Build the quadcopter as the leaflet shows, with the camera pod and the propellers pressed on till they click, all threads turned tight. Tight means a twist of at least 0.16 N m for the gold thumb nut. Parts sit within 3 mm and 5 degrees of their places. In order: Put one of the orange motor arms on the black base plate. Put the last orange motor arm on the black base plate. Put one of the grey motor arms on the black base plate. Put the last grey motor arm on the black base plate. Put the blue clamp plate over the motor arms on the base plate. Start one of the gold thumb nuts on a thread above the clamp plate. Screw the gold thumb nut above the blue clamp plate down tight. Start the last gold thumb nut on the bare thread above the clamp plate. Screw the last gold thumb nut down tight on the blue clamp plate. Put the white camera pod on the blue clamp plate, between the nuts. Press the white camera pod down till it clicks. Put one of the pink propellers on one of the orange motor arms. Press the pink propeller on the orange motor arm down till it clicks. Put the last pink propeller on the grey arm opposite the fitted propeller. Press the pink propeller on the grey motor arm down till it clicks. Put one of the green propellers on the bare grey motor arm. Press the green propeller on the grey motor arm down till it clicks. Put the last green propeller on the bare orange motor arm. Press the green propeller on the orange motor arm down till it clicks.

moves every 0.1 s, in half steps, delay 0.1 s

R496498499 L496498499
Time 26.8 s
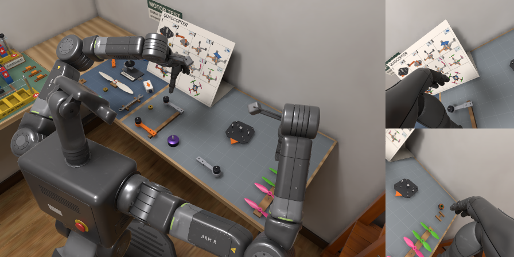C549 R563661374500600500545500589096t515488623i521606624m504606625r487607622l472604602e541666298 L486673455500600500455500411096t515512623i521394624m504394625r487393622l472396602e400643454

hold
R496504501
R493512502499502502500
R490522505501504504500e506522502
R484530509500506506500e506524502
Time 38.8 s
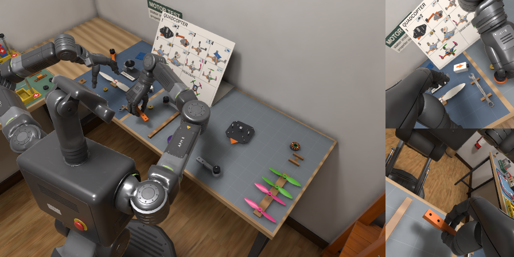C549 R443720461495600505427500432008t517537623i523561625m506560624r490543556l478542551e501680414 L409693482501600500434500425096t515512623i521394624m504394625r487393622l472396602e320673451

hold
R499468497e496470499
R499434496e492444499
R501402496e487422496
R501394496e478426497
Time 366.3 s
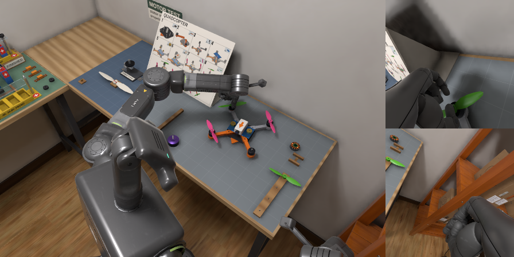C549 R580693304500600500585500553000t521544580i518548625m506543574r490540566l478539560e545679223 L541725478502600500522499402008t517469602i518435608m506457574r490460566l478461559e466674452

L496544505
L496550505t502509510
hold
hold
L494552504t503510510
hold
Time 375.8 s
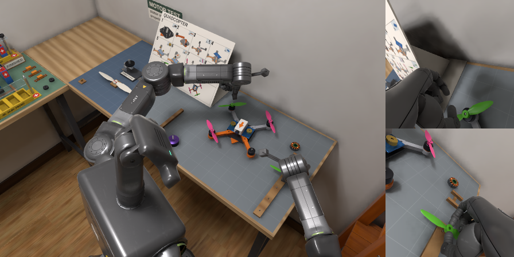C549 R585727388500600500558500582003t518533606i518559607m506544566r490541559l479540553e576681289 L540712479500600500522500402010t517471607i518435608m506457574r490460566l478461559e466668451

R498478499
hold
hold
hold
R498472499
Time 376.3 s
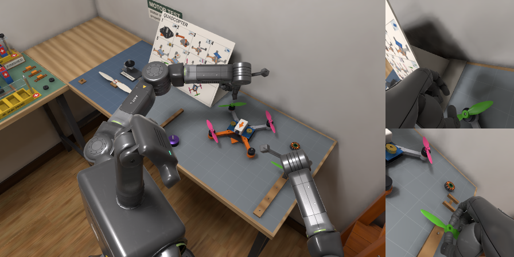C549 R585723388500600500558500582004t518533605i518558607m506544567r490542560l479540554e576679289 L540712479500600500522500402010t517471607i518435608m506457574r490460566l478461559e466668451

R495446503500496500500
R480424516500482500500
R459424533500466500500
R438442553500450500500
R425470567500438500500e492494561
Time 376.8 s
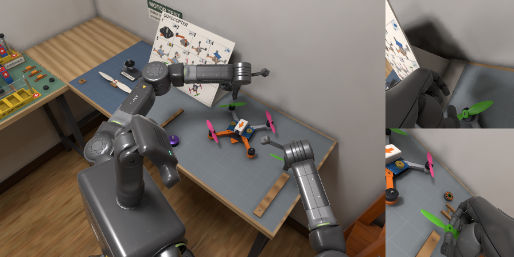C549 R581710391500600500548500588004t518533605i518558607m506544567r490542560l479540554e576674292 L540712479500600500522500402010t517471607i518435608m506457574r490460566l478461559e466668451

R418492574502430501500e490508573
R418502574502430501500t500500501m500500501r500499501e486516578
R425522566502436501500e485528575
R435538554502446501500t500501500i501496499r500500499e484534566
R459548533500466500500t500502499i501496498m500500499l500501499
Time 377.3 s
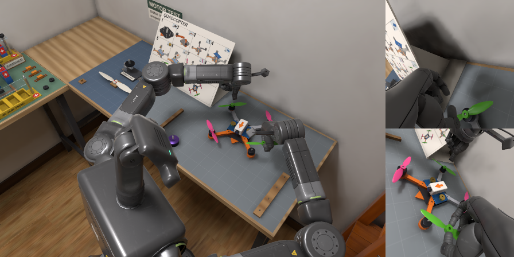C549 R562708409500600500493500600004t518533606i518558607m506544568r490541561l479540554e573676309 L540712479500600500522500402010t517471607i518435608m506457574r490460566l478461559e466668451

R481544513501484498500t500503498m500500498r500501498
R496528501t500502499m500500497r500501498l500501498
Rt499500500i500498499m500500499l501500499
R501500496502500501500m500500501r500500501l501500501
hold
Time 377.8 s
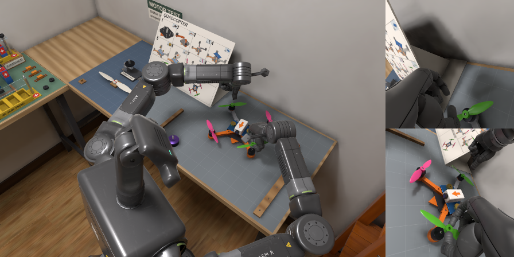C549 R557717414501600500478500597003t517533606i519558607m506544565r490542558l478541553e571681314 L540712479500600500522500402010t517471607i518435608m506457574r490460566l478461559e466668451

Rt500501499m500500502l500499502
R499504497
R501514498500502500500
R500524500
R502526501500502500500
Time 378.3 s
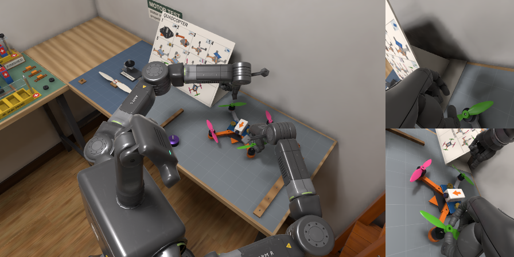C549 R557719414500600500478500598003t517533606i518558607m506544567r490542560l478540555e572682314 L540712479500600500522500402010t517471607i518435608m506457574r490460566l478461559e466668451

R500522500
R501514498
R499506497
R499504497
R499504497
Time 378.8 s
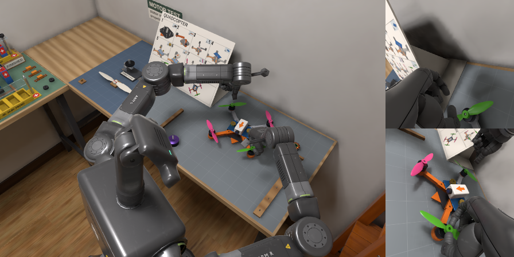C549 R557724414500600500479500598003t517533606i518558607m506544567r490542560l478540555e572685314 L540712479500600500522500402010t517471607i518435608m506457574r490460566l478461559e466668451

R501506498
R501504498
R499502497
R499500497
hold
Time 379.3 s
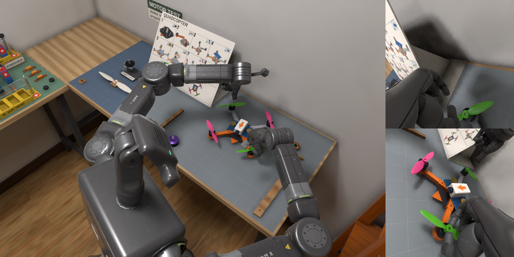C549 R557725414500600500479500598003t517533606i518558607m506544567r490542560l478540555e571686314 L540712479500600500522500402010t517471607i518435608m506457574r490460566l478461559e466668451

hold
Ri500499500
Rt500500501i500500501
Rt500499500i500501500
Rt500498500i500502500
Rt500497500i500502499
Rt500497500i500503500
R499498497i499504500m500500501r500499501l500500501
Ri499504500m500499504r500500502l500500502
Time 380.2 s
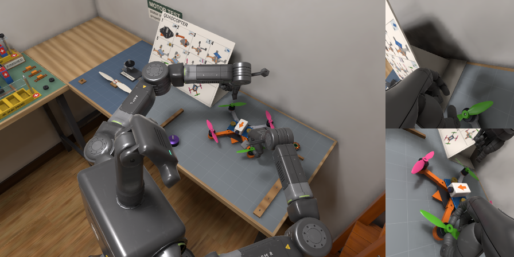C549 R557726414500600500479500598008t517530606i518561607m506544568r490542560l478540555e572686314 L540712479500600500522500402010t517471607i518435608m506457574r490460566l478461559e466668451

Rr500500502
Rm500500503r500500502l500500502
R499492497m500500502r500499503l501499502
R499482497m500500502r500499503l501499502
R497476501m500500502r500499503
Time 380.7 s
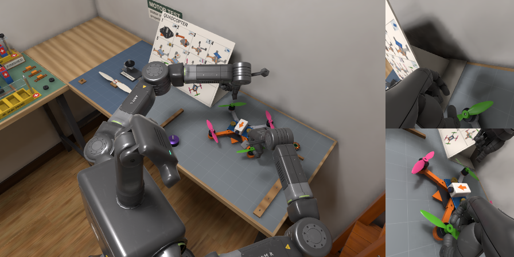C549 R557726414500600500479500598011t517529606i518565607m506543572r490541563l478539558e572686314 L540712479500600500522500402010t517471607i518435608m506457574r490460566l478461559e466668451

R495478509l500500501
R491486514
R490494518
R491502514
R496508505
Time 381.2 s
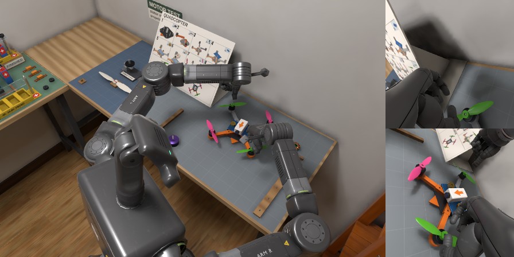C549 R556722418500600500479500598011t517529606i518565607m506543574r490540566l478539559e570684318 L540712479500600500522500402010t517471607i518435608m506457574r490460566l478461559e466668451

R498512499
R499514497e500502500
R499516497
R499522497t501499501
R501528498
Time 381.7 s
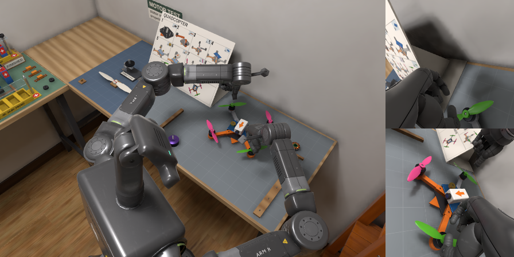C549 R555724418500600501479500598009t517530605i518565607m506543574r490540566l478539559e570684318 L540712479500600500522500402010t517471607i518435608m506457574r490460566l478461559e466668451

R501534498t501498503
R499536497
R498538499t501497506
Rt501496507
R499538502t501495508
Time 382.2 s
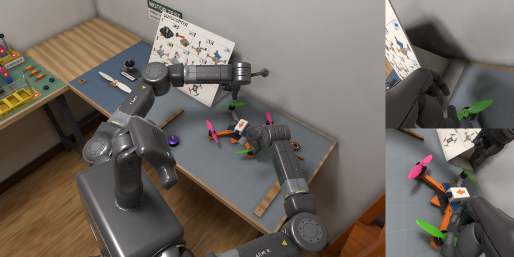C549 R556725418501600501479499598008t517532602i518565607m506543574r490540566l478539559e570685318 L540712478500600500522500402010t517471607i518435608m506457574r490460566l478461559e467668451

Rt501494508
Rt501493509
hold
R498538499t501492510
R498526499
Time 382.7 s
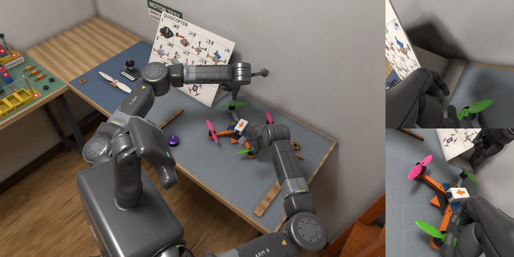C549 R556724418501600501479499598009t517531603i518565607m506543574r490540566l478539559e570685318 L540712478500600500522500402010t517471607i518435608m506457574r490460566l478461559e467668451

R500514500t502492510
R501506498t502492509
R499498496
R500490494t501493505
R498482493
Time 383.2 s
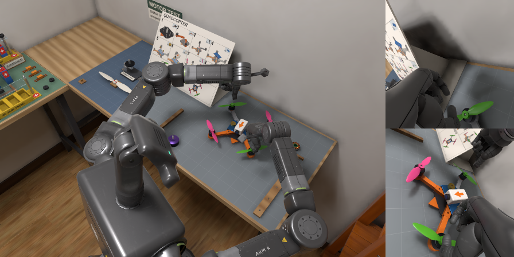C549 R555723419500600500479500598011t518529610i518565607m506543574r490540566l478539559e570684319 L540712479500600500522500402010t517471607i518435608m506457574r490460566l478461559e466668451

R498468493t500494502
R497454495t499501497
R499452496t499505495
R499460497t499506495
R501476498
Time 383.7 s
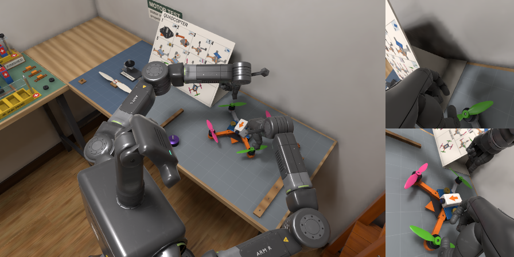C549 R555715418500600500479500598015t518525610i518565607m506543574r490540566l478539559e570681318 L540712479500600500522500402010t517471607i518435608m506457574r490460566l478461559e466668451

hold
hold
R499498497
hold
R508488488500506500500t499493499i499507500e503488492 L491492489500506500500t499507500i499494500
R526468473500514500500t498488500i499513500e508476475 L475480475500518500500t499512500i499489500
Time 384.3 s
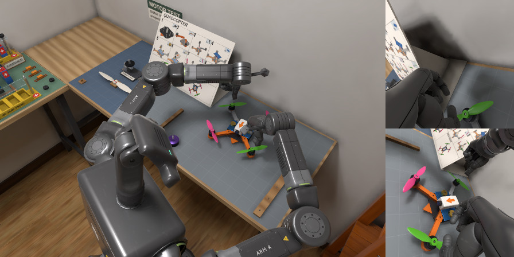C549 R556712418500600500479500598011t517528607i517565607m506543574r490540566l478539559e570678318 L540712479500600500522500402010t517471607i518434608m506457574r490460566l478461559e465667451

R546444457500522500500t498487502i498513502e512468458 L453464457500530500500t498513502i498488501
R561428445500530500500t499492502e513462449 L437452443500540500500
R561428445500530500500 L427444433500548500500i499496501
R551440454500524500500 L423442428500552500500
R531464470500516500500 L422444430499552502500
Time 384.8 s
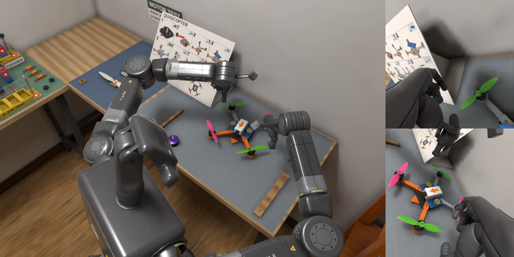C549 R567699408500600500498500600032t515515608i515579609m506543574r490540566l478539559e572671309 L529703469501600500495500400031t515485608i516421609m506457574r490460566l478461559e449664456

R516482484 L422442430499552502500e407488507
L424444430497552501500
L427444433497550501500
L439454444499542502500
L454462455500532500500
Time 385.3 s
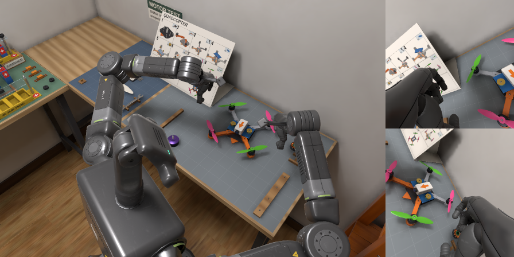C549 R571694405500600500505500600032t515515608i515580609m506543574r490540566l478539559e573669306 L510690452500600500453500412031t515485608i515421609m506457574r490460566l478461559e427662458

L472476470498520499500
L486488485497510501500
hold
R501498498
hold
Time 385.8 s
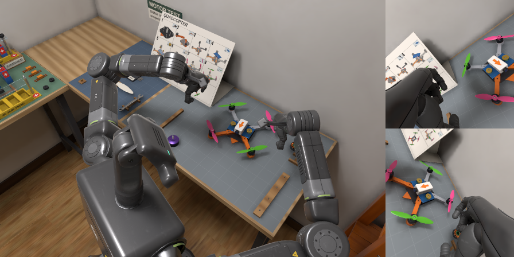C549 R571695405500600500505500600032t515515608i515580609m506543574r490540566l478539559e573669306 L503685446500600500439500421031t515485608i515421609m506457574r490460566l478461559e420663457

hold
hold
L502496494
hold
L502496494
hold
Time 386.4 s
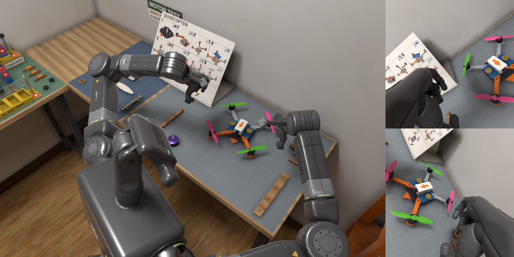C549 R571695405500600500505500600032t515515608i515580609m506543574r490540566l478539559e573669306 L503685445500600499439499421031t515485608i515421609m506457574r490460566l478461559e421663457

hold
hold
R499510527501494492500t501504498i501495498
R499524561499488483500t502510498i502490498
R497540596498484474500t501511499i501489499
R498548613500482468500t500504500i500495500
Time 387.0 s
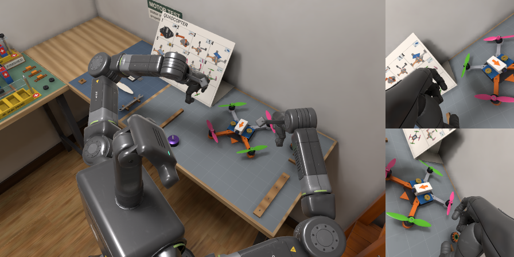C549 R571697410505600500501500600025t516519607i516574608m506543574r490540566l478539559e571669311 L503685445500600499439500421031t515485609i515421609m506457574r490460566l478461559e421662457

R497552621504478463500i501496500
R497554621506478464500i500498500e441518607
R499560616508478465500t500501499e435526600 Le498496499
R500566601506482468500t501503499e432536589 L499496496
R499568565505488479500t501504498i501495498m500500499r500500499e452540555
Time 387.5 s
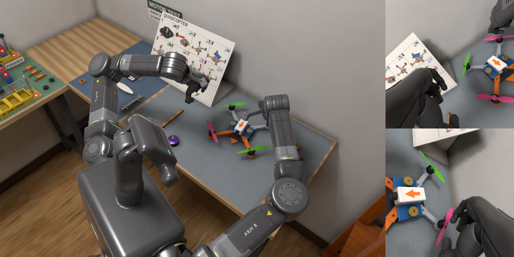C549 R572711440532595505484501599017t516524607i517567608m506543574r490540566l478539559e558673337 L503685445500600499439499421031t515485608i515421609m506457574r490460566l478461559e421662457

R500562532504494489500t500501500i500499500m500500501r500500501e476536528
R502536507t500503500i500497499m499500500r500500499
Rt500501501i500502501m500500501r500500501
hold
hold
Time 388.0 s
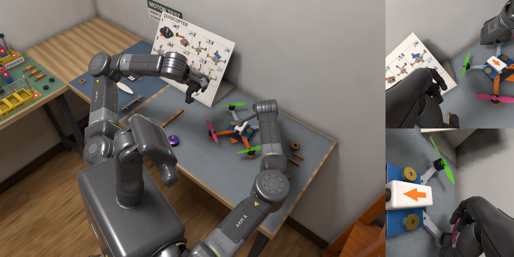C549 R573722450541591509478500598012t517528606i518565607m506543574r490540566l478539559e552680345 L504685445500600499439499421031t515485609i515421609m506457574r490460566l478461559e421662457

hold
R501510498
R501524498r500500499
R499534497
R499536497
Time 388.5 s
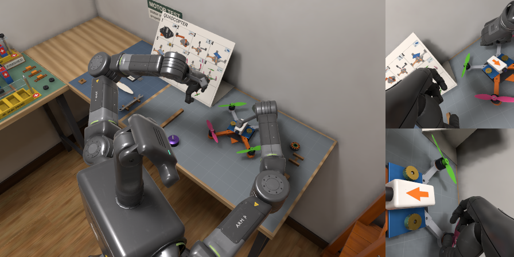C549 R573725450541591509478500598012t517528606i518566608m506543575r490540566l478539559e552681345 L503685445500600499439499421031t515485609i515421609m506457574r490460566l478461559e421662457

R499534497
R499528496
R499516496
R499506496
hold
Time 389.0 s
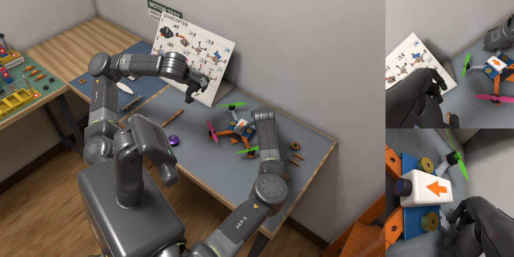C549 R573733450541591509478500598012t517528606i518566608m506543575r490540566l478539559e552686345 L503685445500600499439499421031t515485608i515421609m506457574r490460566l478461559e421662457

Rt500503500i500497500
Rt500505500i500495500
Ri500495500
Rt500499500i500495500
Ri500495500
Ri500495500
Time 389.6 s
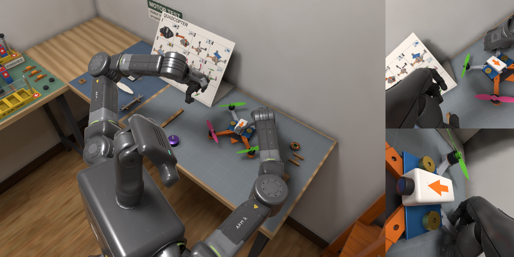C549 R573733450541591509478500598007t517531607i518561608m507543575r490540566l478539559e552686345 L503685445500600499439499421031t515485608i515421609m506457574r490460566l478461559e421662457

Rt500499500i501495500
Ri501495500
Rt500502499i500498499m500500499
Rt501505498i501497497m500500497r500500498l501501498
Rr500500497
Rt500504499i501496498m500500497r500500497l501500497
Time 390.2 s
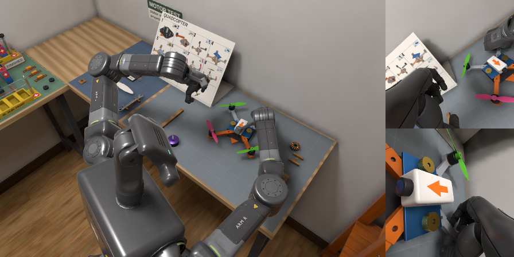C549 R573733450541591509478500598004t518531606i519556608m507543573r490540565l479539558e552686345 L503685445500600499439499421031t515485609i515421609m506457574r490460566l478461559e421662457

Rm500500497r500500497l500500498
Rm500500497r500500497l500500498
Rm500500497r500500497l500500498
hold
Rm500500497r500501498l500501498
hold
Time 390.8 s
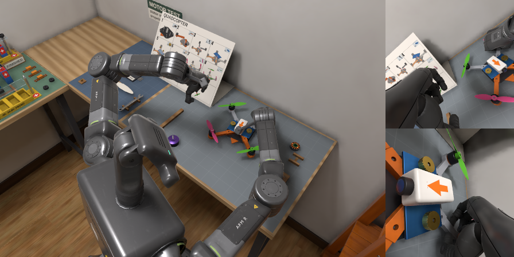C549 R573733450541591509478500598003t518532607i519557609m507544567r490540559l479540554e552686345 L503685445500600499439499421031t515485608i515421609m506457574r490460566l478461559e421662457

Lt504498501i500497501m500500502
Rm500501499r500501499l500501499 Lt527484504i500481505m499497518r500501505l500500501
Lt547464496i503461503m497472545r498491534l500501513
Lt548445481i506448490m497421543r494449553l493479540
Lt524437468i509463487m499402512r493406530l483435536
Lt493444467i508482489m501422480r495413499l479423512
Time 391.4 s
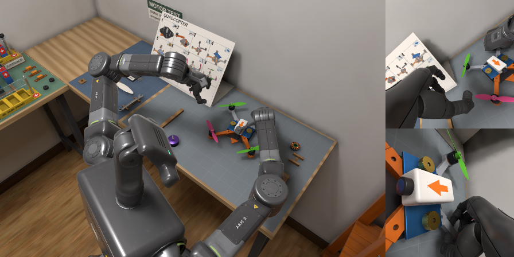C549 R573733450541591509478500598004t518532607i519557609m507544565r490542558l478541552e552686345 L503685445500600499439499421039t570441600i519371608m503403627r486431617l477452591e421662457

Lt485467480i505493494l488442486
Lt492490494i501500500m501491491l497478486
Lt496506506i494522517m499519513r500506504
Lt493521513i491555528m499567521r502545516l502519512
Lt482534512i493578520m501598489r505586496l511561510
